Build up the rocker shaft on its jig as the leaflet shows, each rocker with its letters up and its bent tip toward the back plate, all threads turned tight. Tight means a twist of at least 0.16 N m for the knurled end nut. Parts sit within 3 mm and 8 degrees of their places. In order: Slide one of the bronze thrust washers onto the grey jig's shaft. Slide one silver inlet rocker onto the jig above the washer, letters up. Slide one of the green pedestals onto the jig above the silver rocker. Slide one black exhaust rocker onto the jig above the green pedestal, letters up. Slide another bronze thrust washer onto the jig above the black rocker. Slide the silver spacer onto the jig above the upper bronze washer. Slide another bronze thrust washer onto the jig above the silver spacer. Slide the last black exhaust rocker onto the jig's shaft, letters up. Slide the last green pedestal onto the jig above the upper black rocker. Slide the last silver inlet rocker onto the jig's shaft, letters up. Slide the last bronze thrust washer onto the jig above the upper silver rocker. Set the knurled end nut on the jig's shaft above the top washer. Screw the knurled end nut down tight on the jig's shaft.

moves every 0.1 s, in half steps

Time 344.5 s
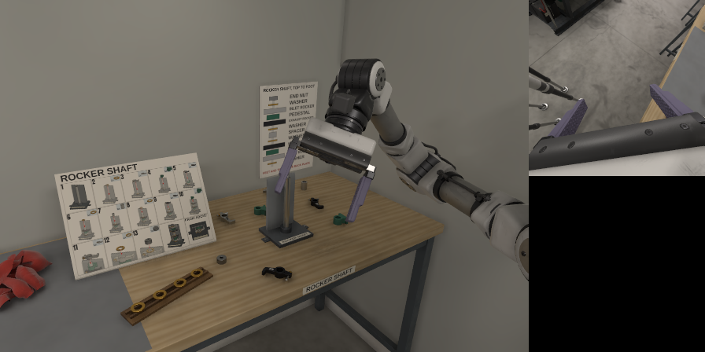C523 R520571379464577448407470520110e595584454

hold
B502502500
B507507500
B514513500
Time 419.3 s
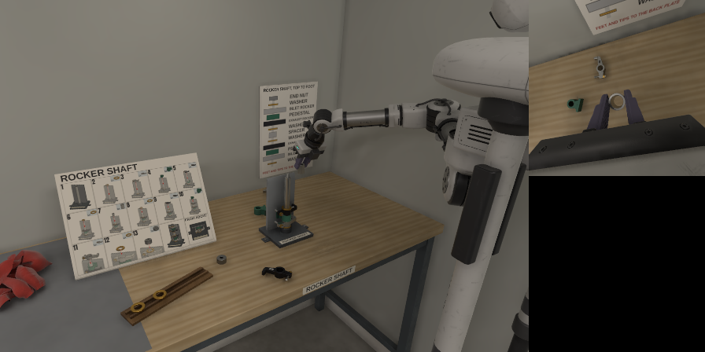C523 R535627574476586544587499549026e634566521

R472430387e505440485
R472430389498498501500
R472432387497496499500
R473438384e489484498
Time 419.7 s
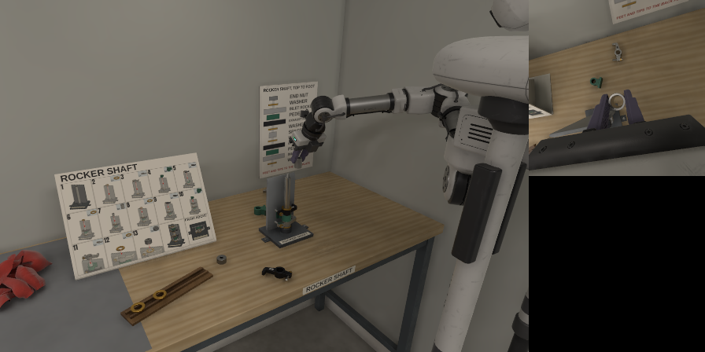C523 R529612550474587543586500552026e634553517

R472446382500496500500e481492501
R471462380e474494504
R470478383500498500500e461508511
R477492406498498501500e463510510
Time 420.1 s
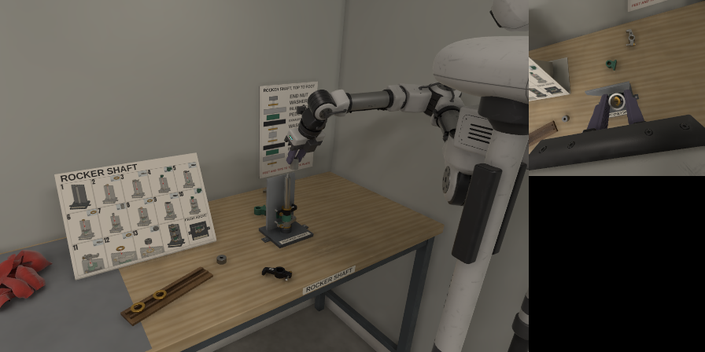C523 R524605525473586543585500553026e629553518

R484500436
R492502467
hold
hold
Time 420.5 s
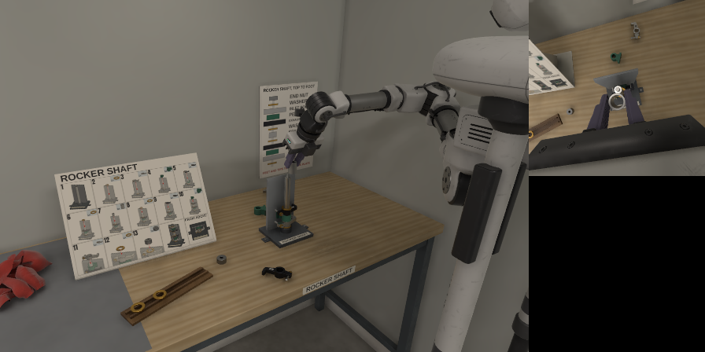C523 R522606519473587542585500553026e625553519

hold
hold
R489502517
R480508531
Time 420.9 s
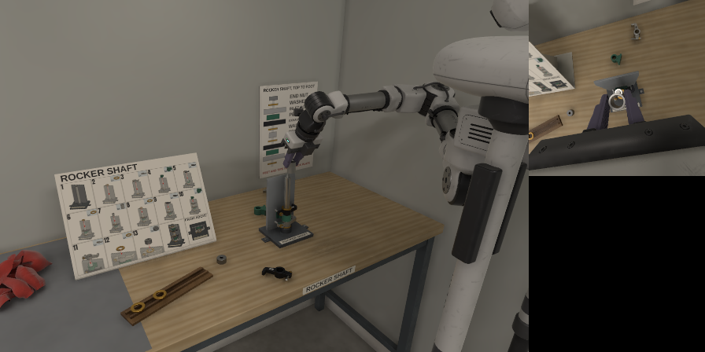C523 R522606520473587542585500553026e625553519

R484520525
R492526514
R498524505
R498520501
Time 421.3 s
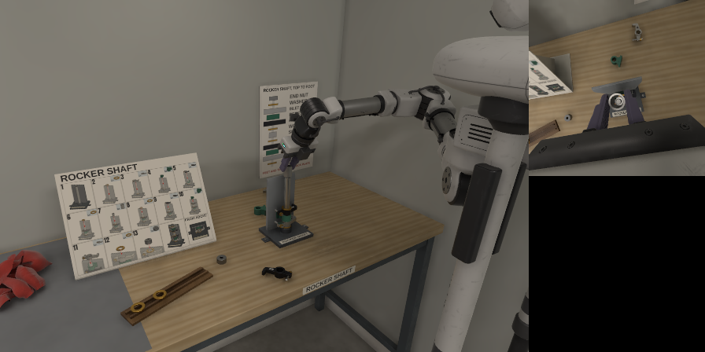C523 R519611524473587542585500553026e623556520

R500518500
R500520500
R500538500
R500556500
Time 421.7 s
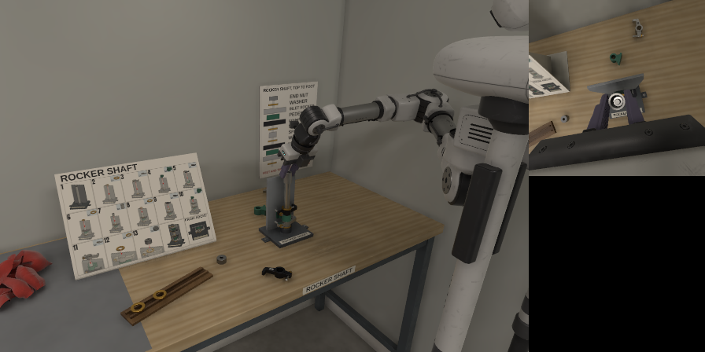C523 R519618524473587542585500553026e623559521

R500570500
R498576501
R498574501
R498564501
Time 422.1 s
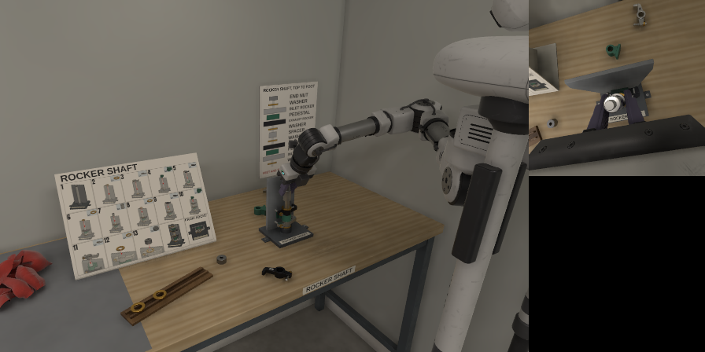C523 R519633524473587542585500553026e621566523

R498546501500498500500
R500530500
R500514500500500500500
hold
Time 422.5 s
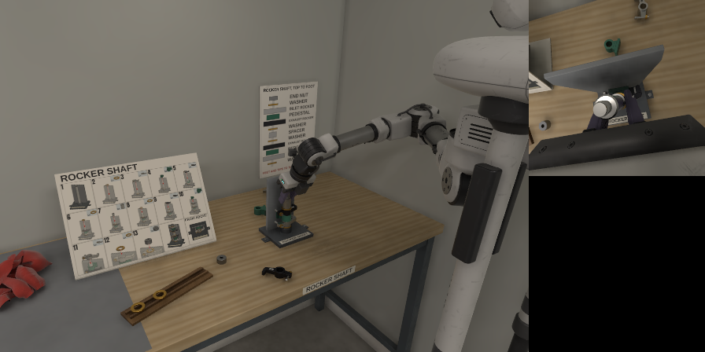C523 R519639524473587542584500554026e620570523

hold
R498502501500500500511
hold
hold
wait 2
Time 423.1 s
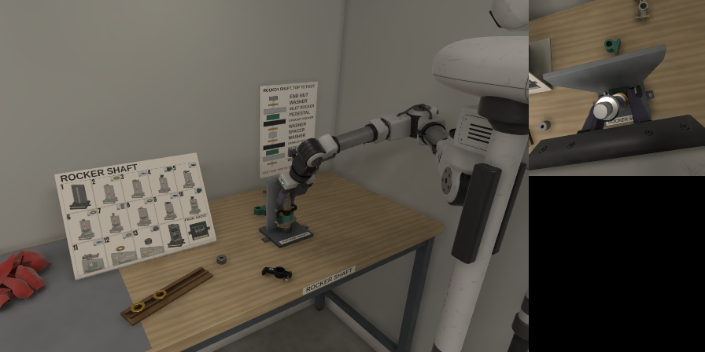C523 R519639524473587542584500554036e620570524

hold
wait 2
R514492480
R526486456499500498511
R529482435499496498500
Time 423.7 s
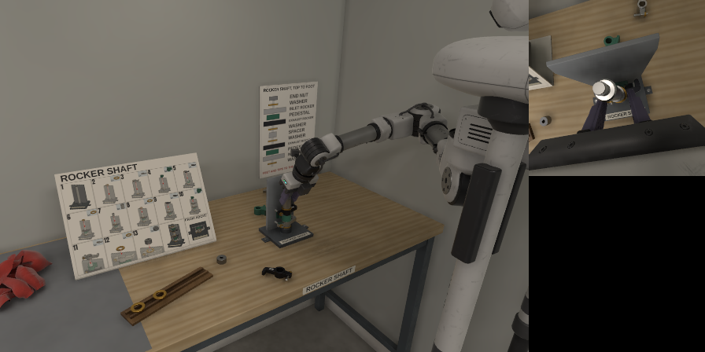C523 R521638521473587542584500554036e621569523

R515486421499488496500
R473500418495472491500
R426514419492458486500
R403522421491452486500
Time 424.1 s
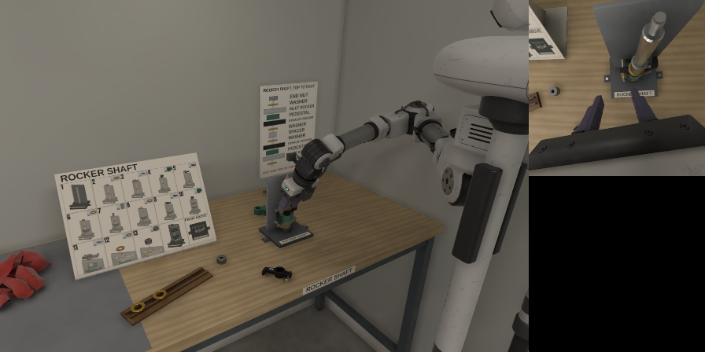C523 R516637502471589534572497569047e612568523

R399522421491448488500
R399522421492446490500
R399520421493446494500
R400520423492446497500
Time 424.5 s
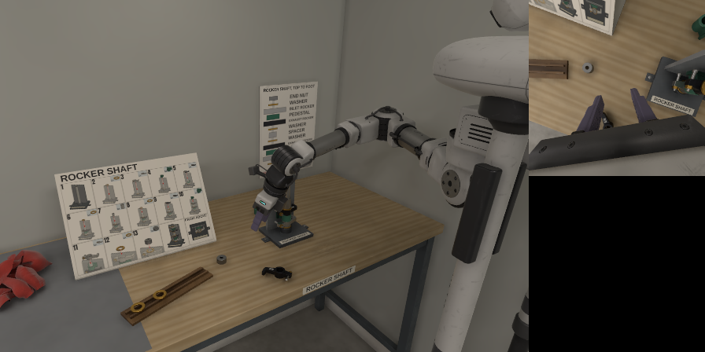C523 R495642485468593517540497592047e590572521

R400520423493446498500
R400520423494446502500
R399520421493446505500
R398520423494446507500
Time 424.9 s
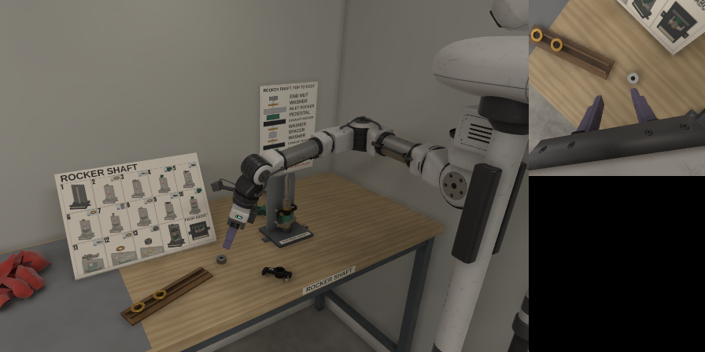C523 R476646470466594501505501600047e572579514

R398520423495448510500
R400520423496448512500
R400518425497448514500
R404516430498452516500
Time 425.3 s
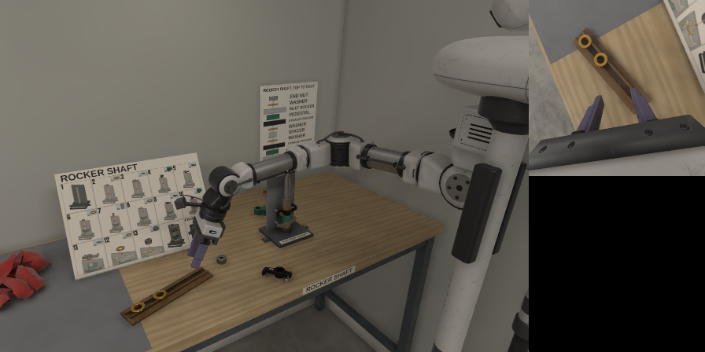C523 R452651451463591481462504592047e555588501

R414516437498456516500
R435512452497468514500
R456508470498480511500
R478502487500490506500
